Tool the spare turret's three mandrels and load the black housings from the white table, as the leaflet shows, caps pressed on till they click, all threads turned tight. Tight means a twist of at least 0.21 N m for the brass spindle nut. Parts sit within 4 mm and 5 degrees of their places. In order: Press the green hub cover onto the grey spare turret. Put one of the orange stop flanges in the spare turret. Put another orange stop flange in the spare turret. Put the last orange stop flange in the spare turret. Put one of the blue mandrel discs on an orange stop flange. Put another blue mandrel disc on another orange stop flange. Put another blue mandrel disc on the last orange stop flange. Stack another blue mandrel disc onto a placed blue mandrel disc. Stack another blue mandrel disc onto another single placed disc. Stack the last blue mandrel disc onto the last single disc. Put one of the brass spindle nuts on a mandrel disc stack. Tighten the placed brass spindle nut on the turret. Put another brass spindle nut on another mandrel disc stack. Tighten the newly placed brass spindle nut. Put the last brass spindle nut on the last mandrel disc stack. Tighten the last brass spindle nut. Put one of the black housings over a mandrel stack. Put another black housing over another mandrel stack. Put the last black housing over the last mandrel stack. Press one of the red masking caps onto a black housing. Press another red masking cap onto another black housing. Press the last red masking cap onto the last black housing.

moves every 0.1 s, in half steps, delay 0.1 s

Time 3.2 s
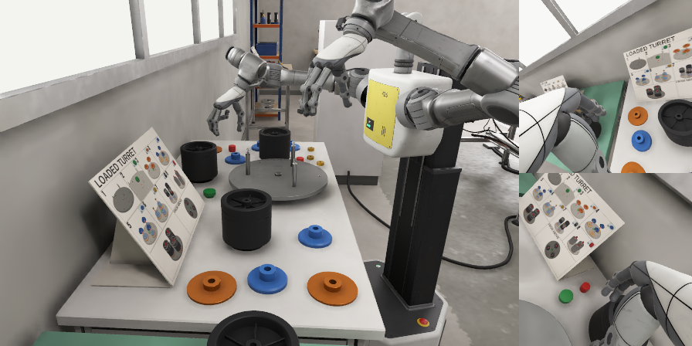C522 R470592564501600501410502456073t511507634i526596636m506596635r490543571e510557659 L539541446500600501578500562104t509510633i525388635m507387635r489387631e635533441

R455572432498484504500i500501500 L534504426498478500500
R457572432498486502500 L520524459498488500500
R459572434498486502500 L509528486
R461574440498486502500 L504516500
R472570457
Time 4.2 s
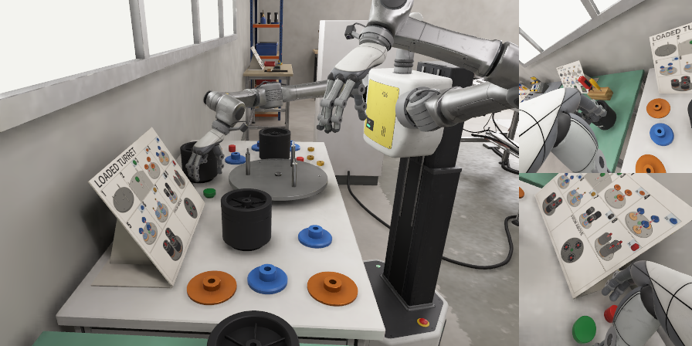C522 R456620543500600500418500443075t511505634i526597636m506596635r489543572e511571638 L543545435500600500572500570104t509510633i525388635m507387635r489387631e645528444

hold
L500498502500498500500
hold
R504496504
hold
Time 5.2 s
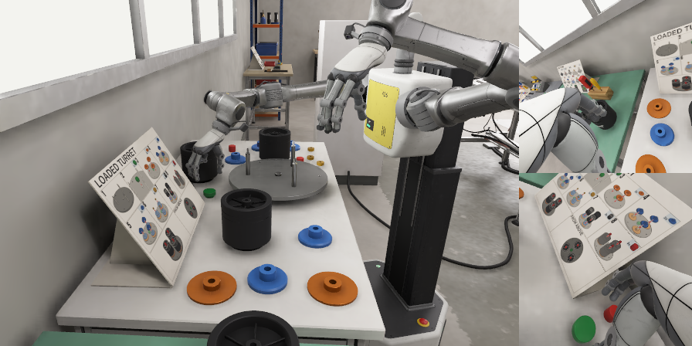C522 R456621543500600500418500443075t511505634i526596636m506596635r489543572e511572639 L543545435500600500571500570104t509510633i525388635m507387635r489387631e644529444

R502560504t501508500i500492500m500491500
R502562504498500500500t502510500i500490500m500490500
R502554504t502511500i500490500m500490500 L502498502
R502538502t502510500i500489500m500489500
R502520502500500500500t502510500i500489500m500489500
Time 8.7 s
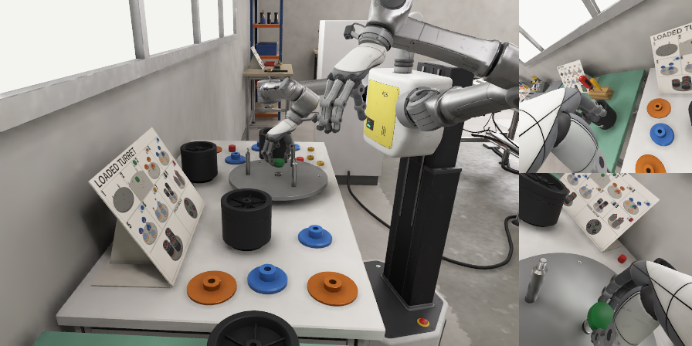C522 R517616564500600500406500465035t514524634i525575635m506575635r489547560e511570656 L543545435500600500571500570104t509510633i525388635m507387635r489387631e644529444

Rt502537487
R500502504t502537487
R500516504t502537487
R500532504t502537487
R502536504t502537487
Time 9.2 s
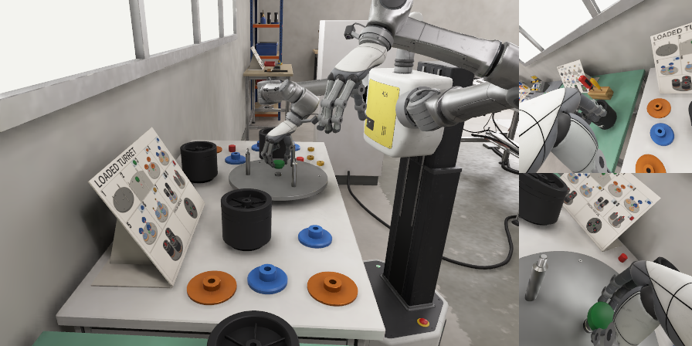C522 R517619565500600500406500465035t514524634i525575635m506575635r489547560e511572656 L543545435500600500571500570104t509510633i525388635m507387635r489387631e644529444

R502532502t502537487
R502526502t502537487m500482494
R502524502t502537487
R502520502t502537487
R504522502t502537487
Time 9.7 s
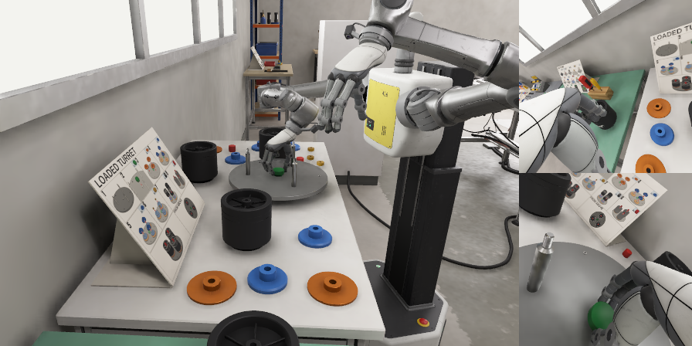C522 R516625565500600500406500465035t514524634i525575635m506575635r489547560e511575657 L543545435500600500571500570104t509510633i525388635m507387635r489387631e644529444

R504522502t504537487m500482493
R502520502t504537487
R502512502t504537487
R504504502t504537487
R504498502500500500500t504537487
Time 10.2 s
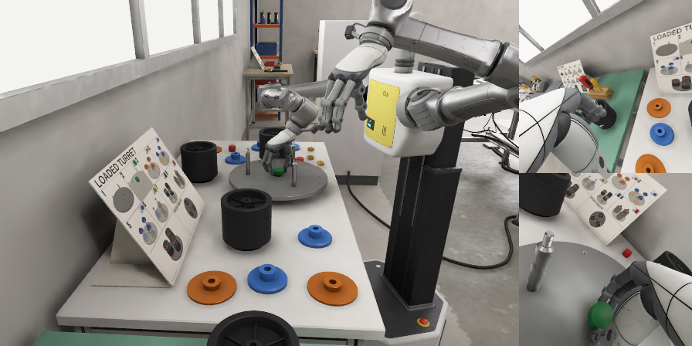C522 R516625565500600500406500465035t514524634i525575635m507575635r489547560e511575657 L543546435500600500571500570104t509510633i525388635m507387635r489387631e644529444

R504492502t504537487
R504490502t504537487
Rt504537487
Rt504537487m499481493
Rt504537487
Rt503528492i498485496m499486495
R502496502t501510498i499495499m500495498
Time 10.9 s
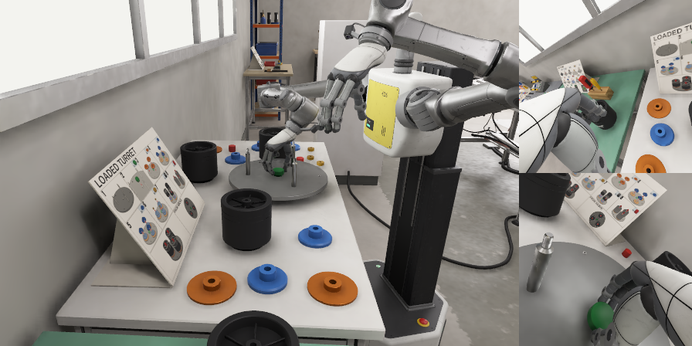C522 R516625565500600500406500465036t514523634i525575635m506575635r489547560e511574656 L543545435500600500571500570104t509510633i525388635m507387635r489387631e644529444

R502500502t500499500i500501500m501500500
Rm501501500
hold
R502496502t500499500i500501500m500501500
R502488502t500498500i500502500m500502500
R502462502t499494500i500507500m500507500r500499503e498484496
R498438508500502500500t499493500i500509500m500509500r500497506e496472504
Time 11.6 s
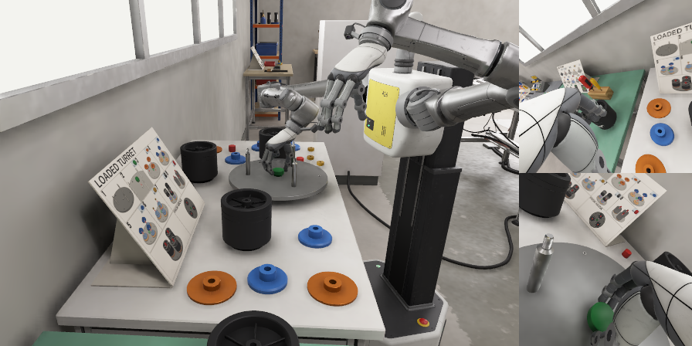C522 R517623565500600500406500465042t514520634i526579636m507579636r489547560e511573656 L543545435500600500571500570104t509510633i525388635m507387635r489387631e644529444

R480432533500508500500t499492500i500510500m500510500r500497507
R459442560500514500500t499492500i500510500m500510500r500498507
R442462581500518500500t499493500i500508500m500508500
R434484591500520500500r500500503
R431494595500522500500
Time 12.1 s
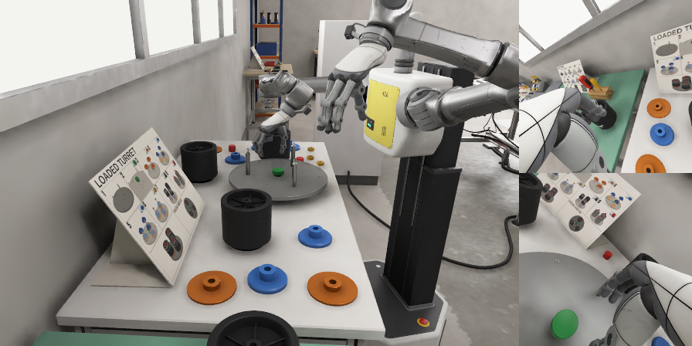C522 R507610578500600499403500475069t512509634i526594636m507594636r489543570e513565672 L543545435500600500571500570104t509510633i525388635m507387635r489387631e644529444

R431496595500522500500e528498581
R431496595502524500500e528498577 Le494504498
R431496595502524500500e529494569
R431496595500522500500
R431492595500522500500
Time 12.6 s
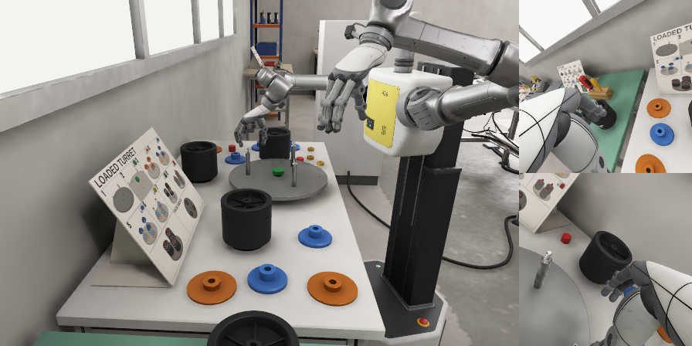C522 R489609602501600500400500496071t512508634i526595636m507595636r489543571e521563693 L543545435500600500571500570104t509510633i525388635m507387635r489387631e644528444

R433496597500522502500
R431494597500522502500
R431496595500522502500
R431494593500522502500
R431496595502524500500
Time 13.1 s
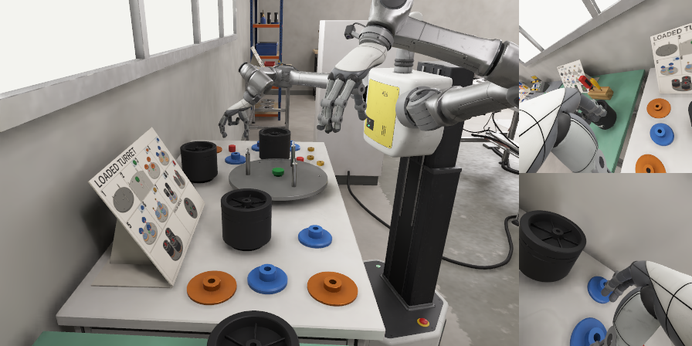C522 R470608627500600499401500515071t512508634i526595636m507595636r489543571e529560706 L543545435500600500571500570104t509510633i525388635m507387635r489387631e644528444

R433496595500524500500
R433496595500522502500
R433494593500522502500
R431494595502522502500
R434502591502522502500
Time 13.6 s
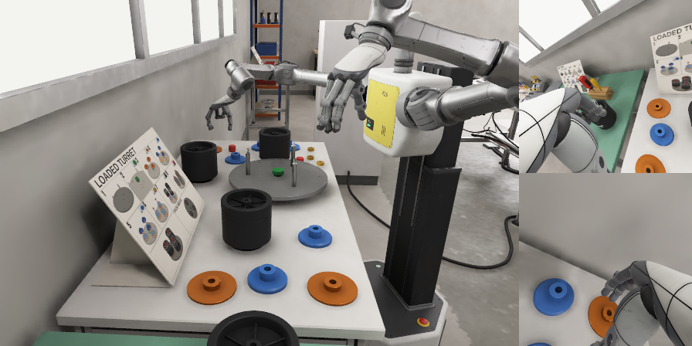C522 R452607651501600499407501535071t512508634i526595636m507595636r489543571e533558710 L543545435500600500571500570104t509510633i525388635m507387635r489387631e644528444

R442528581500520502500
R453554566500516502500
R472562539502510502500
R489554515
R500532502
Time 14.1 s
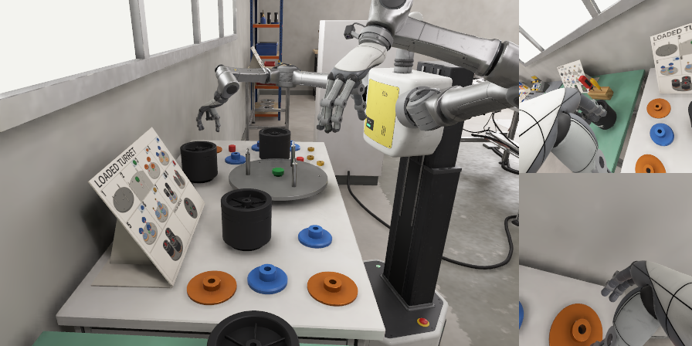C522 R440617668501600500412501548071t512508634i526595636m507595636r489544571e532563709 L543545435500600500571500570104t509510633i525388635m507387635r489387631e644528444

R504510498500500502500
hold
hold
hold
hold
R500500500
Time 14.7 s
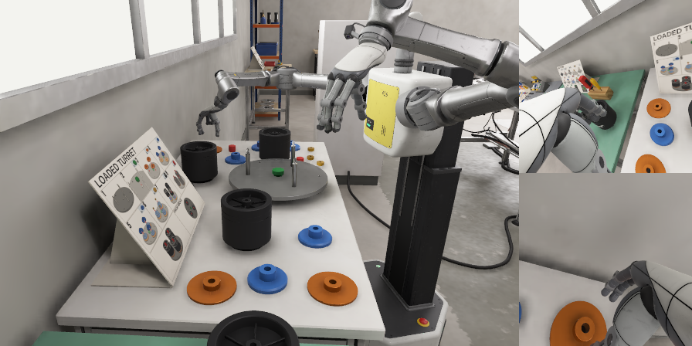C522 R440620668500600500412500548071t512508634i526595636m507595636r489544571e532564710 L543545435500600500571500570104t509510633i525388635m507387635r489387631e644528444

R500498498
R502498498
hold
hold
hold
R502518502t501504500i500497500m500496500
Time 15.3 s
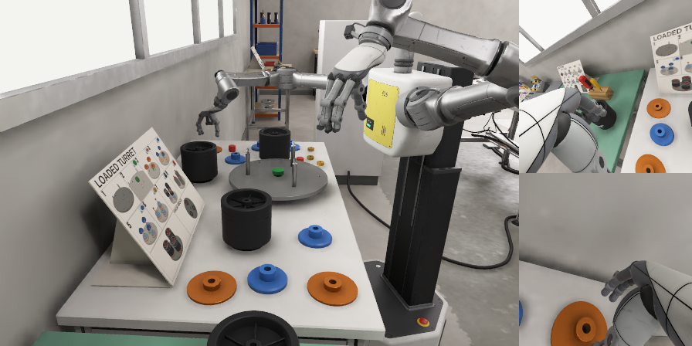C522 R440620668500600500412500548071t512508634i526595636m507595636r489544571e532564709 L543545435500600500571500570104t509510633i525388635m507387635r489387631e644528444

R504540502t501507500i500494500m500493500
R504558502t502510500i500491500m500490500
R504560504t502511500i500490499m500490499e500538496
R502552502t502510500i500490499m500489499
R502540502t501509500i500490500m500489500
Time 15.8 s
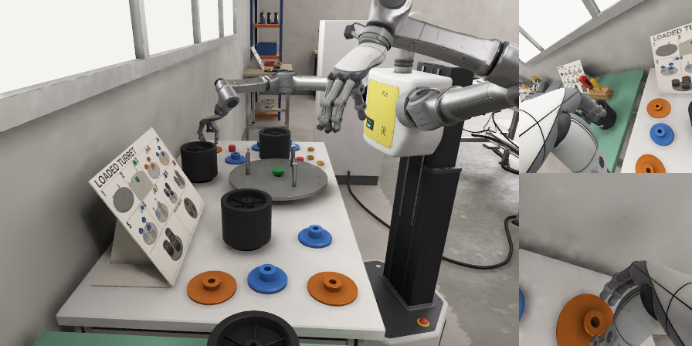C522 R440632668501600500412501548047t513519634i526584635m507583635r489544571e532571709 L543545435500600500571500570104t509510633i525388635m507387635r489387631e644529444

R502520500t501509500i500489500m500489500
Rt500497500i500489500m500495500
Rt500505499i499500500m500497499
Rt502521494i499495498m499491496r500500498
Rt504536488i498490496m499486494r500500497
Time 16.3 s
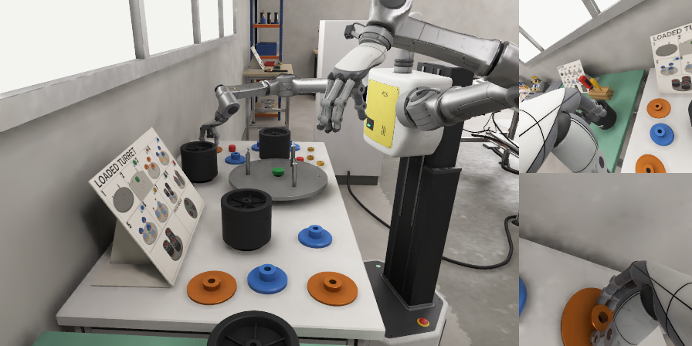C522 R440636668500600500412500548035t514523634i525573635m507574635r489543571e532572708 L543545435500600500571500570104t509510633i525388635m507387635r489387631e644529444

R502498502t504537487i498486496m499484493r500500497
Rt504536487i498483495m500481492r500500497
Rt503536487r500500497
Rt503536487r500500497
R502492500t503536486r500501497
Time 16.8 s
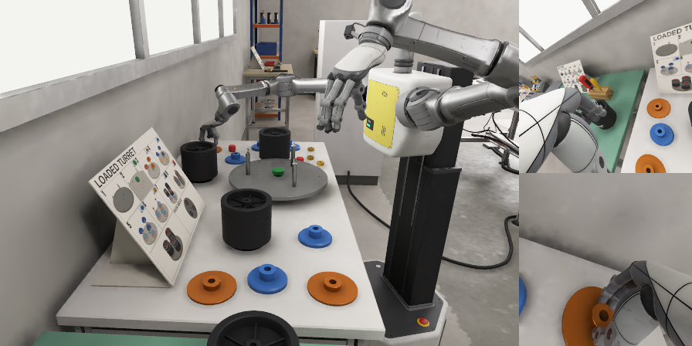C522 R440636668500600500412500548031t515526634i526574635m507574635r489544566e532572709 L543545435500600500571500570104t509510633i525388635m507387635r489387631e644529444

R502468498t503536486r500501497
R504438494500498500500t503536486r500501497
R517420473500492500500t503536487
R531420445500486500500t503536487r500501498
R540434422500482500500t503536487
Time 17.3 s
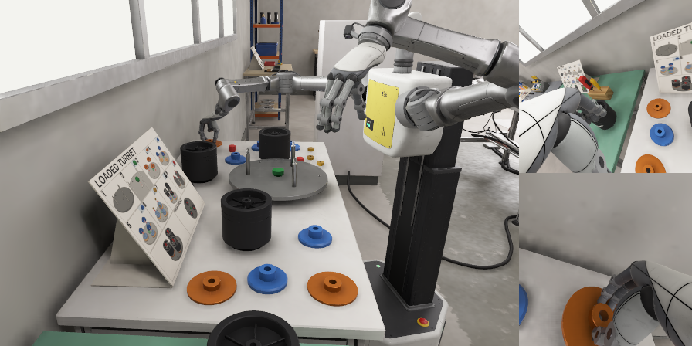C522 R442624664500600500411500545031t515526634i526574635m507574635r489545561e532566710 L543545435500600500571500570104t509510633i525388635m507387635r489387631e645528444

R544452408500478500500t503536486r500502499
R549466402500476500500t503536486
R551466402500476498500t503536486
R551466400500476498500t503536486
R551464402500476498500t503536487
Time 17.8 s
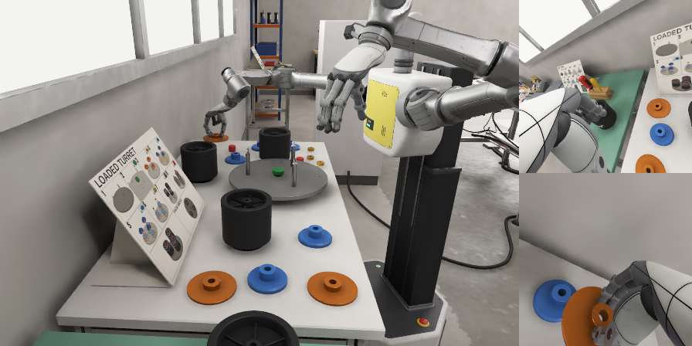C522 R454613640500600500404500527031t515526634i526574635m507574635r489547560e528562705 L543545435500600500571500570104t509510633i525388635m507387635r489387631e644529444

R551466402498476500500t503536487
R551466402498476500500t503536487
R551464402500476498500t503536486
R549464402500476498500t503536486
R549464402500476500500t503536486e471498443
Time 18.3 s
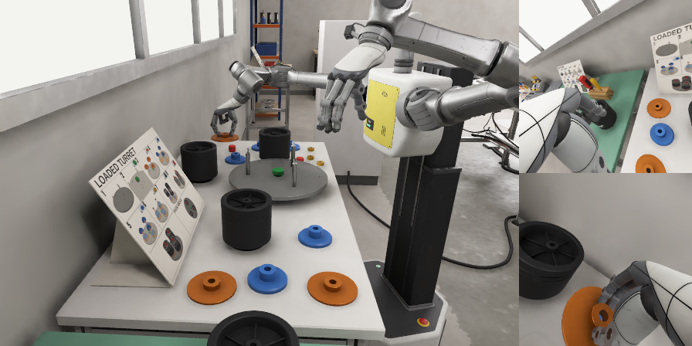C522 R466604614500600500400500505031t515526634i526574635m507574635r489547560e521559693 L543545435500600500571500570104t509510633i525388635m507387635r489387631e644529444

R551466404498476500500t503536487
R551466406498476500500t503536487
R549464404500476500500t503536486
R549464404500478500500t503536486
R551466404498478498500t503536487
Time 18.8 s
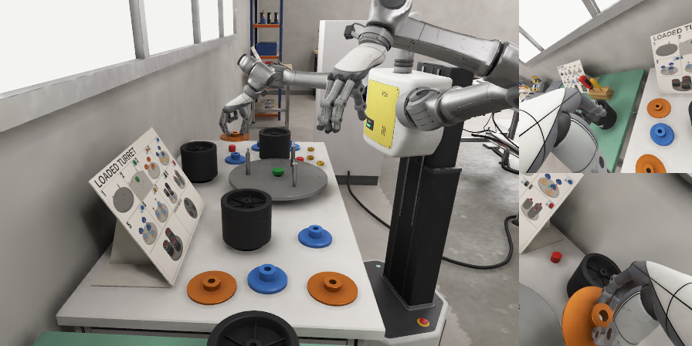C522 R478596588499600501401500484031t515526634i526574635m507574635r489547560e514556676 L543545435500600500571500570104t509510633i525388635m507387635r489387631e644529444

R549470406498476498500t503536487
R546476412500478500500t503536487
R533500440498484500500t503536486e490508449
R517524471498492500500t503536486e495528478
R506524494t503536487
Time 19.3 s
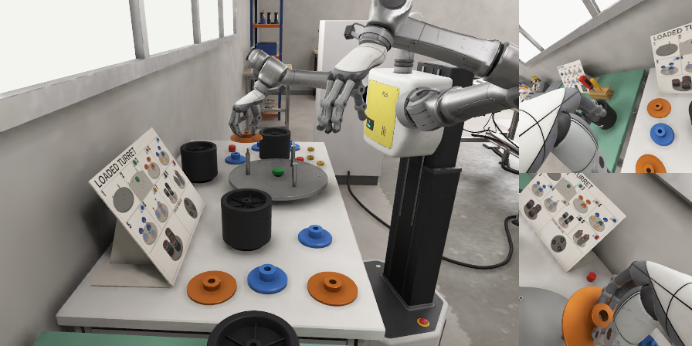C522 R489592567500600500406500467031t515526634i526574635m507574635r489547560e511556662 L543546434500600500571500570104t509510633i525388635m507387635r489387631e644529444

Rt503536487
Rt503536487
Rt503536486
Rt503536486
Rt503536487m499480492
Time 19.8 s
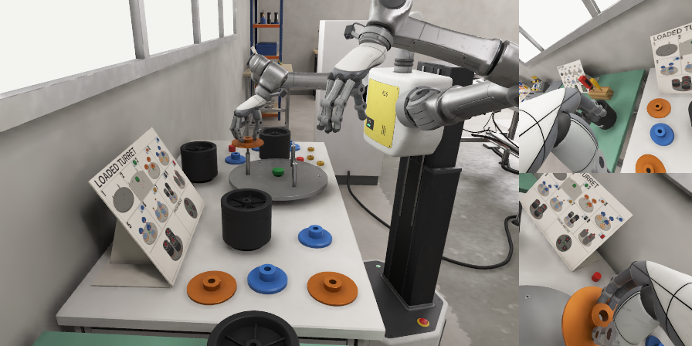C522 R489595566500600500406500466031t515526634i526574635m507574635r489547560e511557662 L543545435500600500571500570104t509510633i525388635m507387635r489387631e645528444

R500498504t503536487
R502498506t503536487
Rt503536487
Rt503536487
Rt503536487
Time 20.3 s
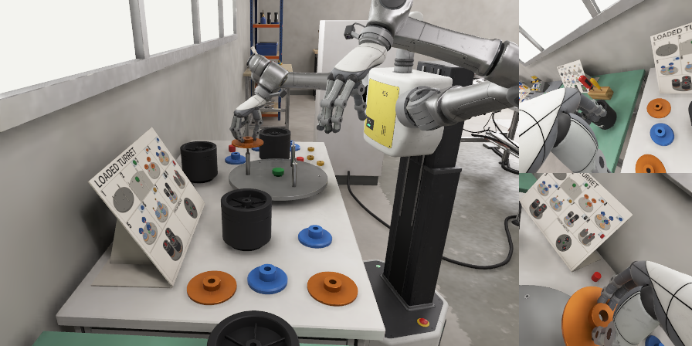C522 R489595566500600500406500466031t515526634i526574635m507574635r489547560e511557662 L543545435500600500571500570104t509510633i525388635m507387635r489387631e645528444

Rt503536487
R502506502t503536487
R502524500t503536487
R502540500t503536487
R502548502t503536487
R502558502t503536487
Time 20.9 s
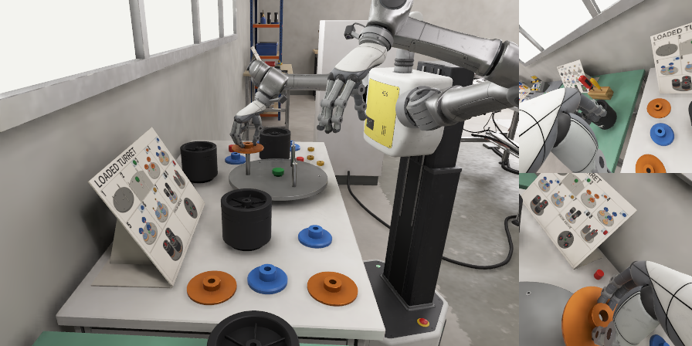C522 R489603566500600500406500466031t515526634i526574635m507574635r489547560e511561662 L543545435500600500571500570104t509510633i525388635m507387635r489387631e645528444

R502568502t503536487
R502576502t503536486
R502576502t503536486
R502564502t503536486
R502546502t503536486e504536500
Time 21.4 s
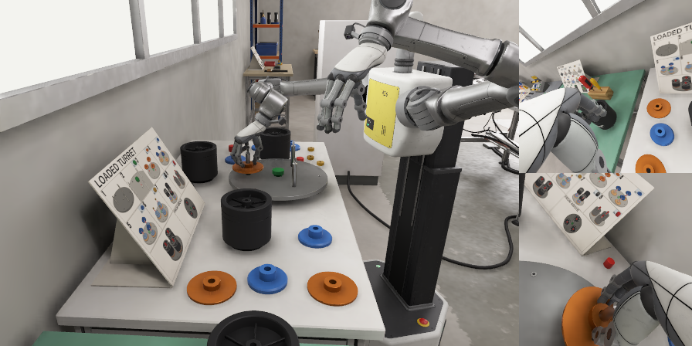C522 R489622566500600500406501466031t515526634i526573635m507574635r489547560e512571663 L543545435500600500571500570104t509510633i525388635m507387635r489387631e645528444

R502524502t502536487
R502510502t502536487
Rt502536486
Rt502536486
Rt502536487
Rt501519495i499492498m499490497
R502496502t500501500i500500501m500499500
R502494502t500499500i500501500m500501500
